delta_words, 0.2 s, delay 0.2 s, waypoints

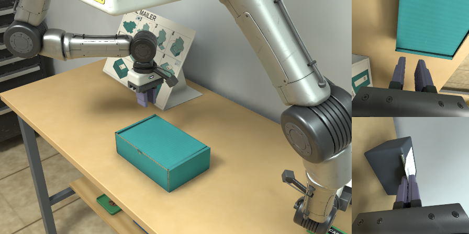R 401 693 798, 57 14 81, 8 -99 11, 0. L -91 626 1098, 0 100 0, -75 0 -67, 21. Base. Camera 773, 0 53 85, 100 0 0

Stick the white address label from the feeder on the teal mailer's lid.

R up 20 near 10 tipaway 0 open 1 L away 1 B500500501
